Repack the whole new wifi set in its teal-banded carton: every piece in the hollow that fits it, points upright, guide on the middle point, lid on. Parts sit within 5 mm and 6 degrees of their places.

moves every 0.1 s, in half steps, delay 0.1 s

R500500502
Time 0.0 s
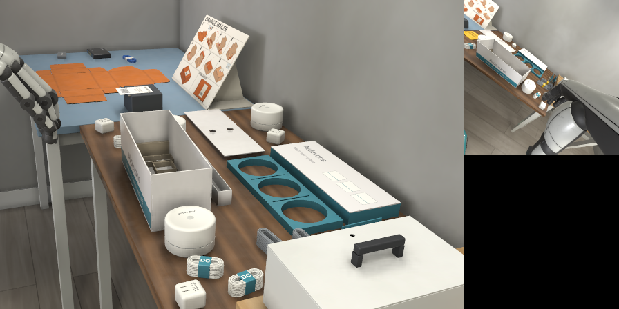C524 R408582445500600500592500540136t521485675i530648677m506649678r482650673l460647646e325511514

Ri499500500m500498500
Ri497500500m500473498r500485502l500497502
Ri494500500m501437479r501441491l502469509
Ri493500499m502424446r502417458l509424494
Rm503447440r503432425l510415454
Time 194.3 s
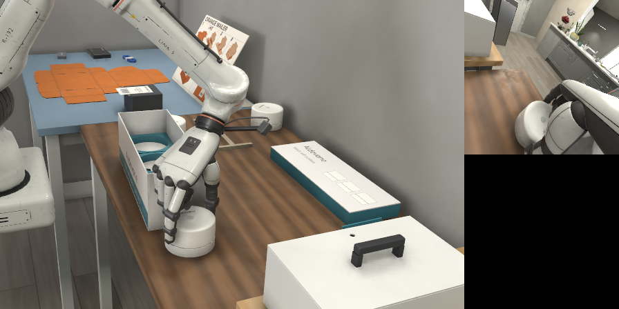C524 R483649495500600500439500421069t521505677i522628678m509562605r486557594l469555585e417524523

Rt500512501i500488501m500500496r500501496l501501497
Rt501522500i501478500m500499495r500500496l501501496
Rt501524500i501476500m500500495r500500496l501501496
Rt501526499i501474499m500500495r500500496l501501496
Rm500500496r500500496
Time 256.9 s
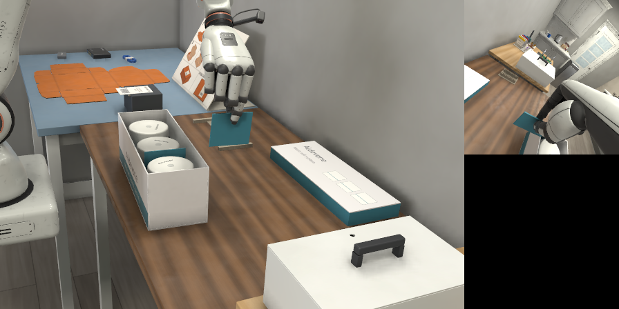C524 R499604541496600494528495404000t521555676i524574678m509564589r486560579l469559572e400515526

R415500565
R415500565500502504500
R415500565500502504500
R417500565500502506500
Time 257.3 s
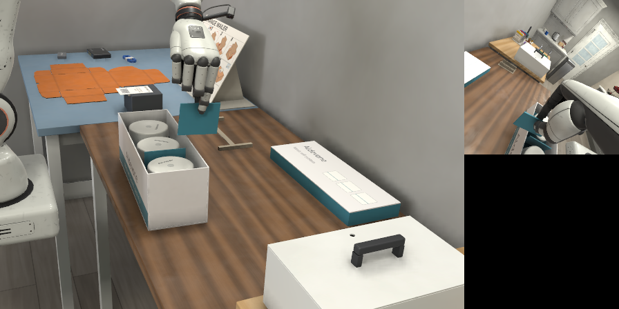C524 R481604556495600493526494404000t521555676i524574678m509564589r486560579l469559572e394514527

R417500565
R415500565502502506500
R417500563
R435500549500502504500
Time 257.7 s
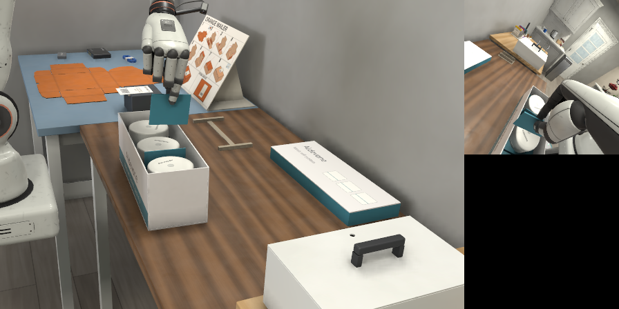C524 R463604570493599493526495403000t521555676i524574678m509564589r486560579l469559572e390513529

R452500537
R474500522502502504500t502514496r500501500
R488500510
R494500504
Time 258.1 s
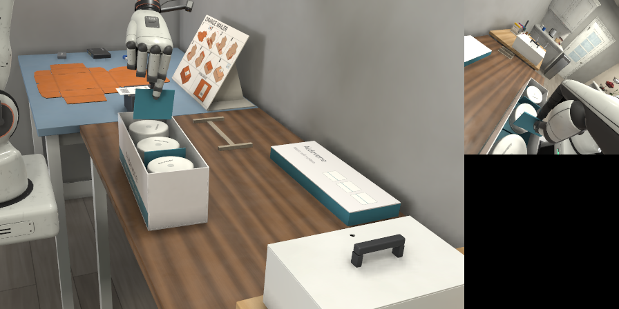C524 R456604576491599493524495403000t521555676i523574678m509564589r486561580l469559572e389514531

hold
hold
hold
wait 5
R500500494
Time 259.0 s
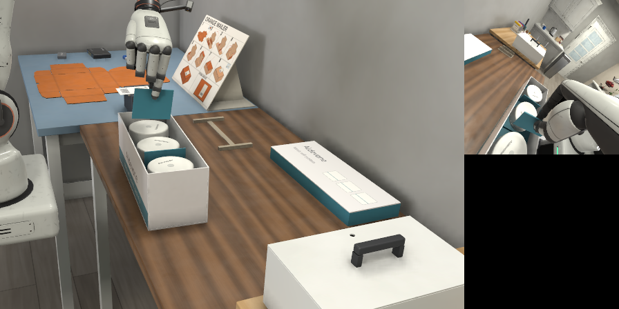C524 R455604576491599493524495403000t521555676i523574678m509564589r486561580l469559572e389514531

hold
hold
hold
R500522498496502498500
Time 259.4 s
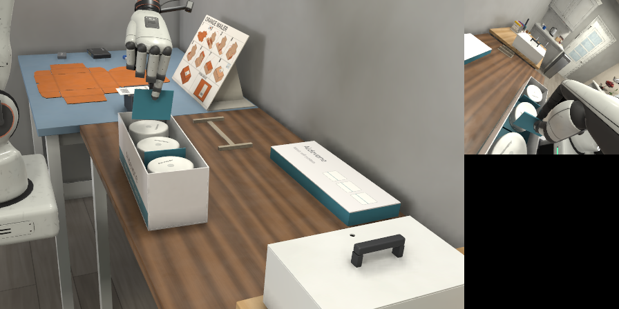C524 R455604576491599493524495403000t521555676i523574678m509564589r486561580l469559572e389514531

R500548496492504496500
R500570498
R500574498498502498500
R498560498
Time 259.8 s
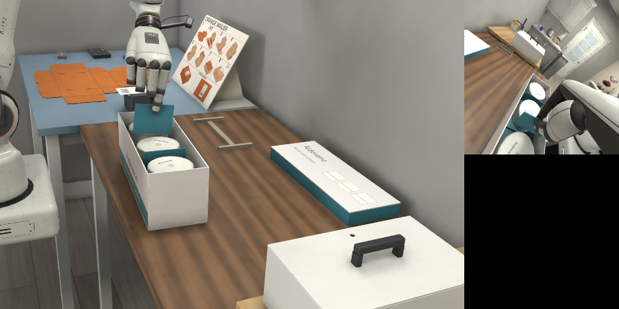C524 R456618575493599489522490403000t521555676i523574678m509564589r486561580l469559572e393516536

R498542498
R500524496
R500512494
R500506494
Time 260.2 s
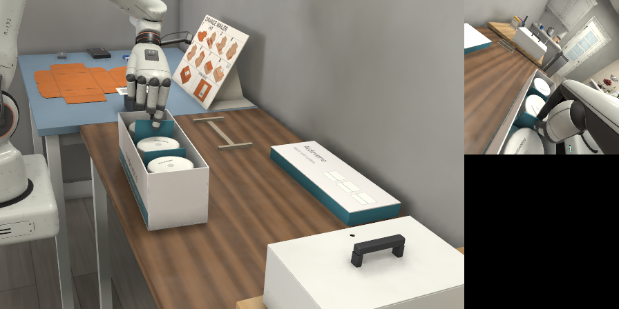C524 R456625575493599489522491403000t521555676i523574678m509564589r486561580l469559572e394517538

R500506496
R500506496
R500504494
R500502496
